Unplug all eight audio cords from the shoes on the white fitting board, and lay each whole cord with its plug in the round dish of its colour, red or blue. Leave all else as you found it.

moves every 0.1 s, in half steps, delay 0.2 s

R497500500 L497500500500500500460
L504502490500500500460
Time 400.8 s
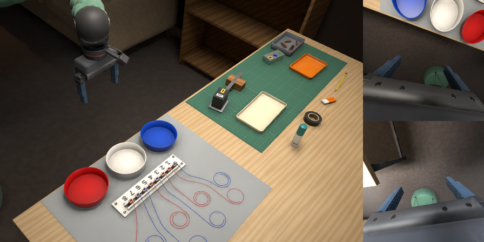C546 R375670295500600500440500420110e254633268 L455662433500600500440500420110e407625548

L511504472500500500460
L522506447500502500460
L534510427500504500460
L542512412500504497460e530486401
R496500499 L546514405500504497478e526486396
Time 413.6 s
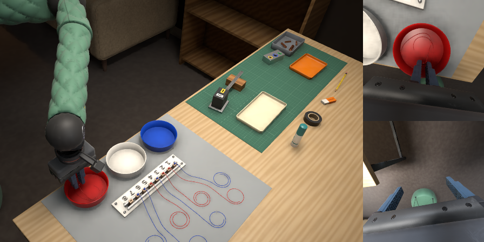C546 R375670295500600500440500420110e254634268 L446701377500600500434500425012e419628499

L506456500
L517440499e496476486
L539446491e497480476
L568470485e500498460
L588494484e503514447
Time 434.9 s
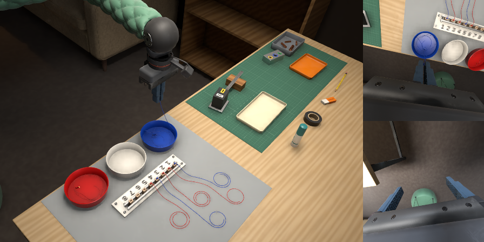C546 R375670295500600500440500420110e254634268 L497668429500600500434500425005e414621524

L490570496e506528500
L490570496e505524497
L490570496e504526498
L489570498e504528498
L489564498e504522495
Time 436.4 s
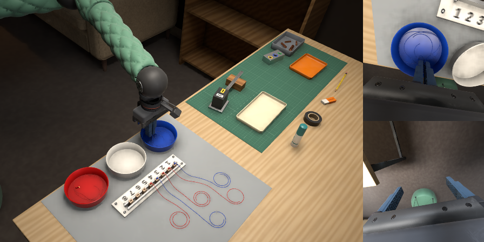C546 R375670295500600500440500420110e254634268 L493701428500600500434500425013e416632527

L497496500
L497482500
L498462496
L499442480
L501436459
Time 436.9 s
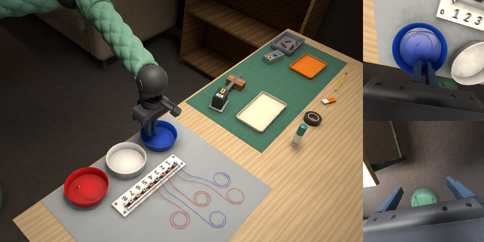C546 R375670295500600500440500420110e254634268 L493698428500600500434500425012e415632527

L502458430e510482430
L504488406e514490404
L505502396e515500391
L505504393e510504387
L505500393e506502383
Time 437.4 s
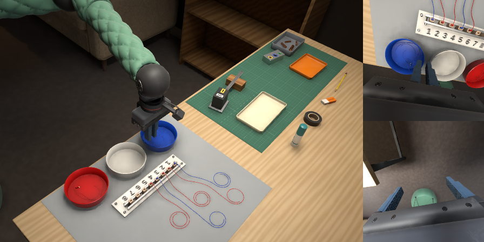C546 R375670295500600500440500420110e254634268 L494688411499600500434500425012e417627514

L505502399
L504508403
L502516418
R499500502 L500524448
L501532480
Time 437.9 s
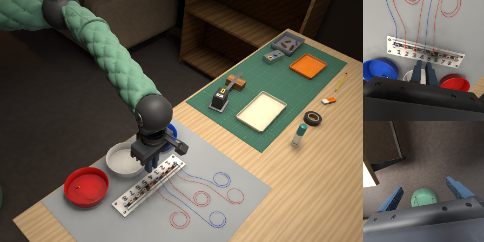C546 R375670295500600500440500420110e254634268 L496690383499600500434500425012e419628485

L500530497
L497524500
L499514502
L499506502
R499500502 Le499500486
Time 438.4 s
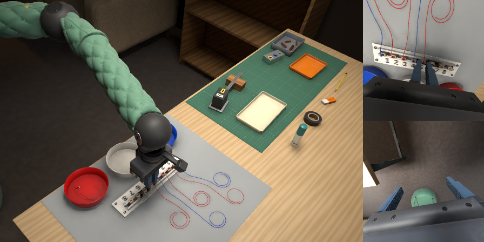C546 R375670295500600500440500420110e253634268 L497697378499600500434500425012e419633477

hold
hold
hold
hold
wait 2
L499500502498500499488
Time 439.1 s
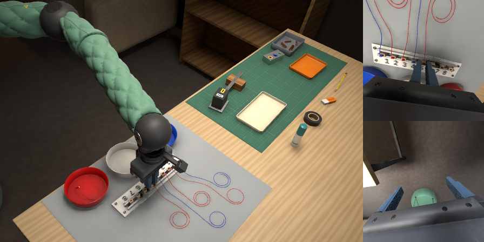C546 R375670295500600500440500420110e254634268 L497698378500600500434500425012e419632477

hold
L499500502
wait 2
R499500502 L499494502
L499488502
L499476502
L499462502
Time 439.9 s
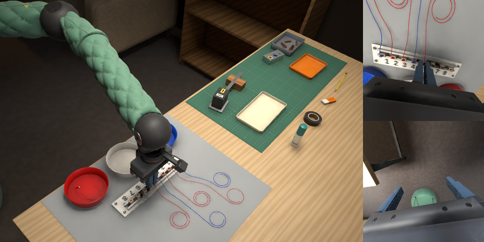C546 R375670295500600500440500420110e254634268 L497698378500600500434500425005e419632478

L499444502
L497428500e493472483
L497408500e491462479
L497398500e490460475
L499394502e488458471
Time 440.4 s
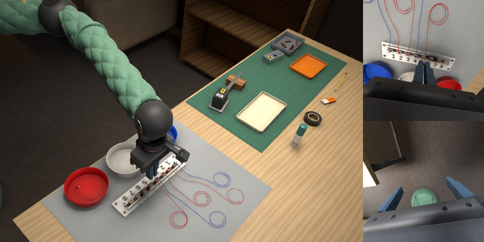C546 R375670295500600500440500420110e254634268 L497685378500600499434499425005e418627478

L497392500
L497392500
L499394502
L497394500e480460456
L496396502e478458452
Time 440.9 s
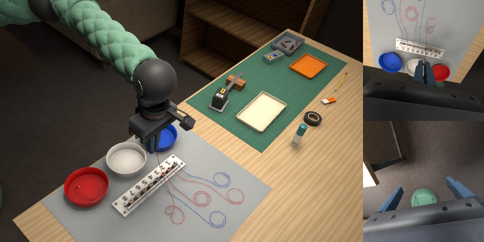C546 R375670295500600500440500420110e254634268 L497657378500600499434500425005e415615474

L495392503e476460448
L490392502e475460444
L476396500
L459406502
L438416505
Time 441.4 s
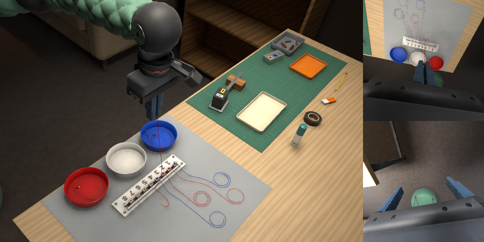C546 R375670295500600500440500420110e254634268 L496627378500600499434499425005e409602465

L425432507e490462533
L420450507e493468542
L417466505502500501500e496480544
L415484503e499488547
L414496505e502494547
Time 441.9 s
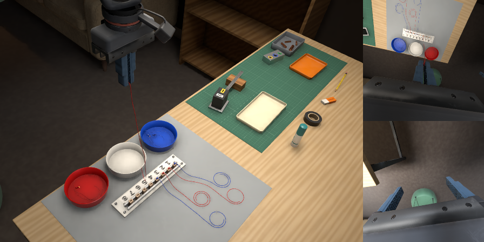C546 R375670295500600500440500420110e253634268 L480606379501600500434500425005e405591473

L417500507e503498542
L422502504e501498535
L431502504e501498527
L444502504e500500518
L466502502
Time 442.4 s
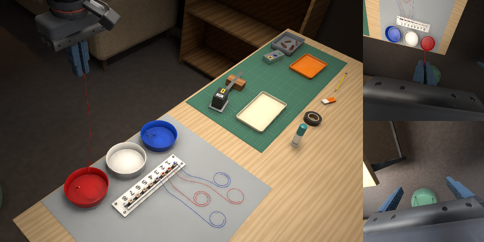C546 R375670295500600500440500420110e254634268 L458604380501600500434501425005e405587488

L482506500
L490532499
L491560498
L491572498e515530510
L490572496e513528509
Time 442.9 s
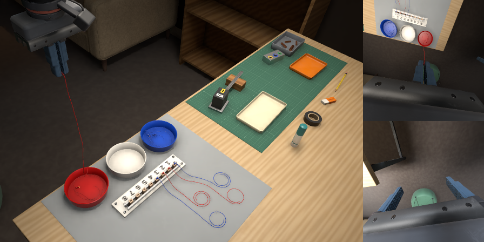C546 R375670295500600500440500420110e254634268 L449607380500600500434500425005e405588492

L488570495e515530505
L491572495e514532502
L495570493e513528498
L495566493
L495542496
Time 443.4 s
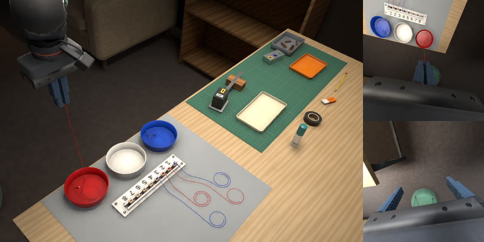C546 R375670295500600500440500420110e254634268 L447626378500600500434500425005e409595496

hold
L497500500
hold
hold
hold
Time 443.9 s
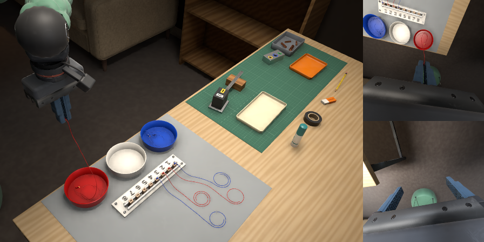C546 R375670295500600500440500420110e254634268 L447636377500600500434500425005e411599497

L499500502
hold
hold
hold
hold
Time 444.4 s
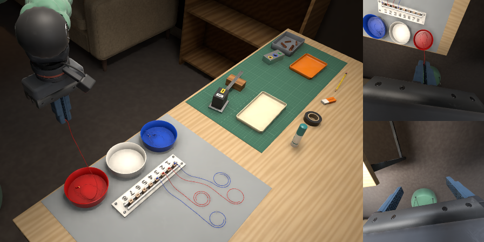C546 R375670295500600500440500420110e254634268 L447636377500600500434500425005e411599497

hold
L497530500
L497560497
L500574497e511530496
L500572497e511528496
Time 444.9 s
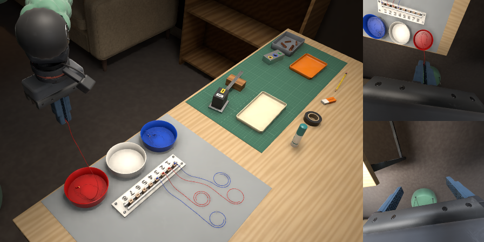C546 R375670295500600500440500420110e254634268 L447640377500600500434500425005e412602497

L500572497e511532496
L500572497e511532496
L500572500e511534496
L500570503e510532498
L502570504e510532498
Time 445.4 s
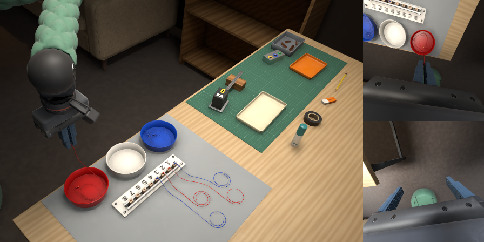C546 R375670295500600500440500420110e254634268 L447658376500600500434500425005e414608497

L503570503e510534498
L502570504e510536498
L500572506e508534497
L503570505e507530498
L505570507e508532497
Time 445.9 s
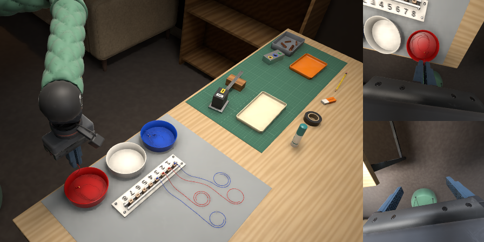C546 R375670295500600500440500420110e254634268 L448680377500600500434500425005e417618498

L503570508e508534497
L499568510e507532498
L499548507
L497524503
hold
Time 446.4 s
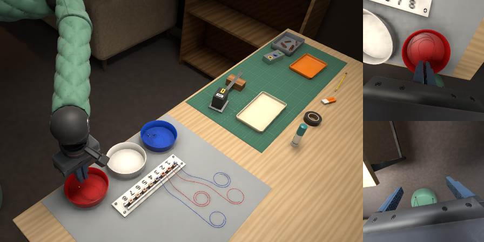C546 R375670295500600500440500420110e254634268 L449699379500600501434500425005e419625499

L499502502
hold
hold
L497498500500500500510
L497498500500500500507
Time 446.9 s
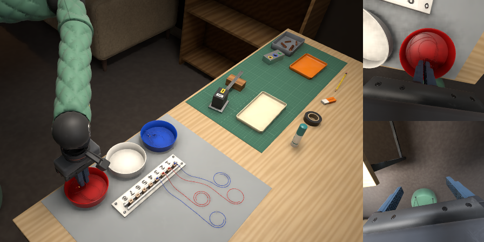C546 R375670295500600500440500420110e254634268 L449701379500600500434500425005e419626499

hold
hold
L499496502
L499480502
L502462501
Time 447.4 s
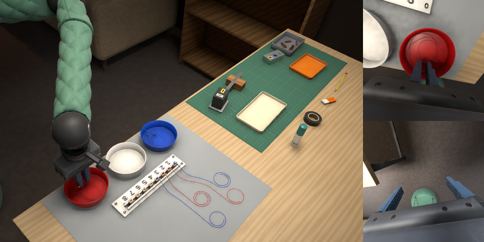C546 R375670295500600500440500420110e254634268 L449701379500600500434500425012e419626499

L520444501e495480493
L543440505e496480486
L571462506e500498479
L594488507e503512469
L603504510e504518461
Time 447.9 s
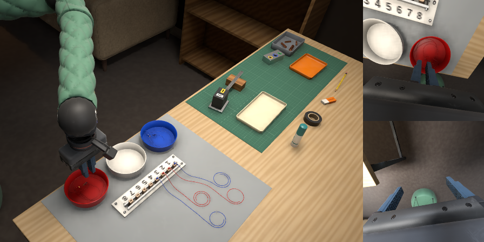C546 R375670295500600500440500420110e254634268 L456688379500600500434500425012e418622499

L606504509e503518457
L607504511e503522447
L604504508e501524440
L600508510e501526435
L584516507e499528433
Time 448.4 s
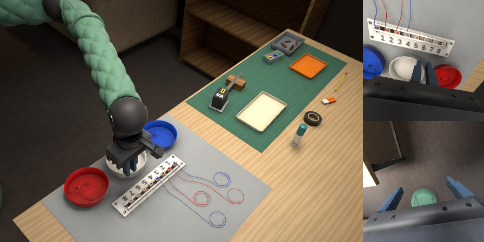C546 R375670295500600500440500420110e254634268 L485689382499600500434500425012e419625490

L554524505
L524532502
L507532501
L499526502
L497516500
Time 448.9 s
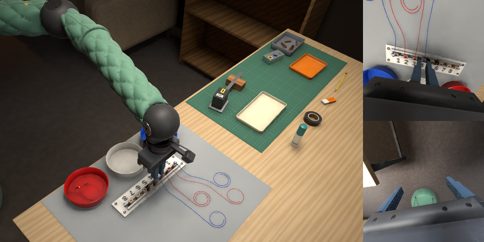C546 R375670295500600500440500420110e254634268 L501695383499600500434500425012e419631479

L497508500
hold
hold
L497500500
L498502499498500499488
hold
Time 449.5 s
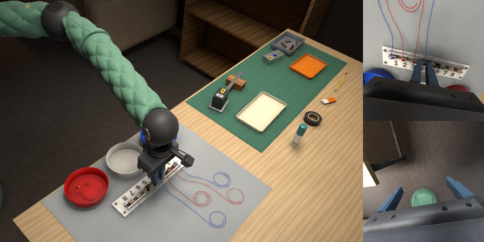C546 R375670295500600500440500420110e253634268 L501698383500600500434500425012e419633479

hold
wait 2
L497496500
L497490500
L497476500
L497462500
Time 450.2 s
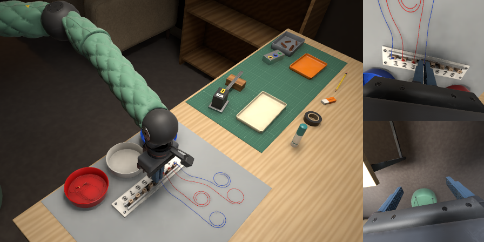C546 R375670295500600500440500420110e254634268 L501698383500600500434500425005e419633479

L497442500e495478485
L499430502e493470481
L499408502e491464479
L499398502e490464475
L499392502e489460470
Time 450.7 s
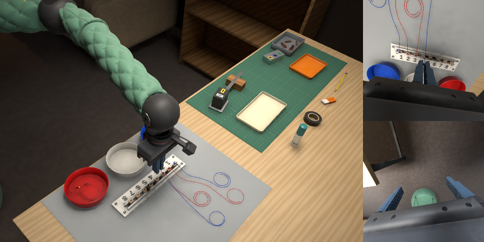C546 R375670295500600500440500420110e253634268 L501683383500600500434500425005e418627479

L497394500e486460467
L497392500e486464464
L496394502e484462460
L497394503
L497392500
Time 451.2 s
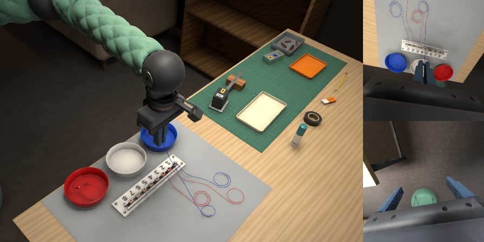C546 R375670295500600500440500420110e254634268 L501651383500600500434500425005e414613474

L497394503
L496396507e474462438
L496398523e475460452
L496402539e480464472
L494418559
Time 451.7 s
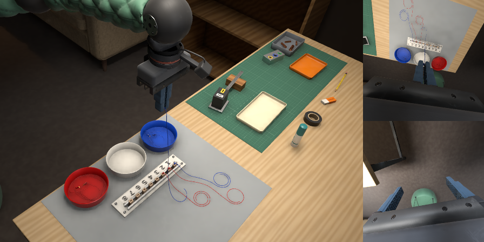C546 R375670295500600500440500420110e254634268 L501622385500600500434500425005e408601464

L493430573
L493452579
R499500502 L492468580
L492484580e506492569
L493494581e507496572
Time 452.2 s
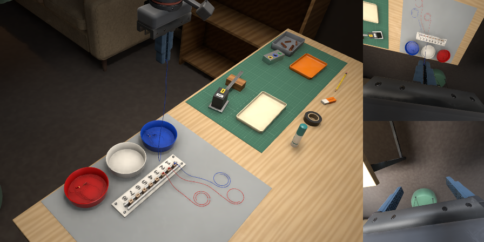C546 R375670295500600500440500420110e253634268 L500606401501600500434500425005e407594474

L493498579e506504569
L493500576e506508563
L492500564e504506551
L494500550
L495500530
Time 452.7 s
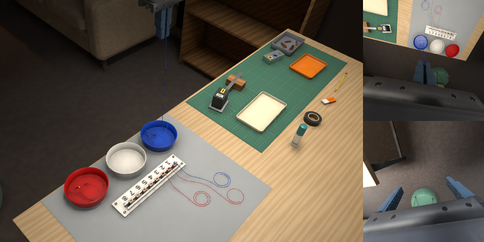C546 R375670295500600500440500420110e254634268 L498604422501600500434500425005e408593498

L497504513
L498530506502500501500
L499558507
R497500500 L502572507e510532522
L502572507e510530522
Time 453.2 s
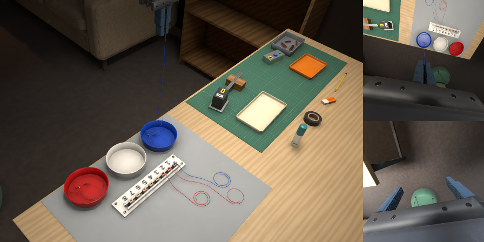C546 R375670295500600500440500420110e254634268 L498611428500600500434500425005e409597508

L499568504e510532519
L500570506e510532516
L500570506
L500568506
L499542504
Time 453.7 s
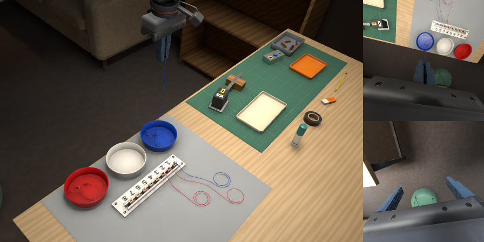C546 R375670295500600500440500420110e253634268 L499629430500600500434500425005e411603514

hold
hold
hold
hold
hold
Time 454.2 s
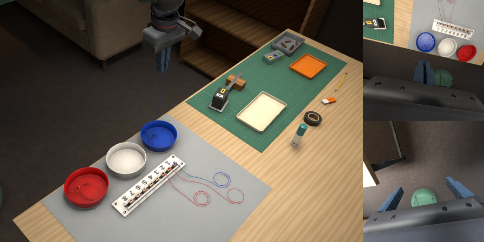C546 R375670295500600500440500420110e254634268 L499636430500600500434500425005e412607517

hold
L496498499
hold
hold
hold
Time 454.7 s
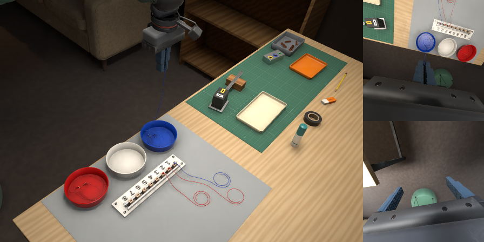C546 R375670295500600500440500420110e254634268 L499636430500600500434500425005e412607517

hold
hold
hold
hold
hold
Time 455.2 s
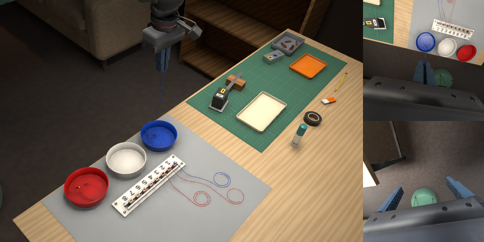C546 R375670295500600500440500420110e254634268 L499636430500600500434500425005e412607517

L496530502
L496560502e506524508
L494572498e505526510
L487570491e508528507
L487570491e507528504
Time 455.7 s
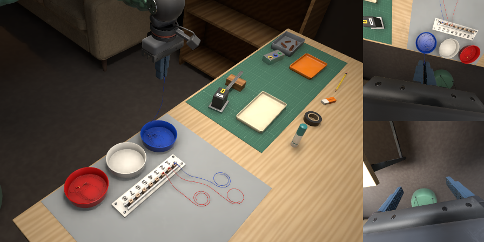C546 R375670295500600500440500420110e254634268 L499645430500600500434500425005e412610519

L488568490
L485572487
L486570485
L486570485e508526494
L486570488e507524495
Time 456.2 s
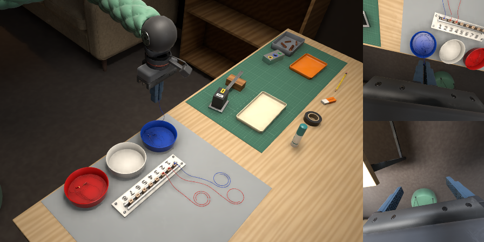C546 R375670295500600500440500420110e254634268 L496666427500600500434500425005e414619523

L488570490e507526495
L492570491e507528492
L494568492e507530492
L495570493e506526490
L495568496
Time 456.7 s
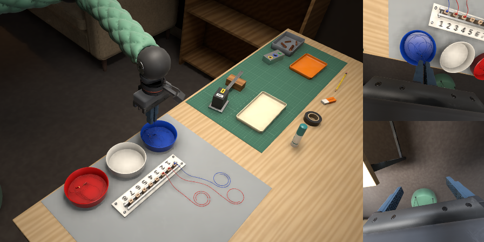C546 R375670295500600500440500420110e254634268 L494684424500600500434500425005e415624523

L496566499
L496546502
L496524502
L497506500
L498502499
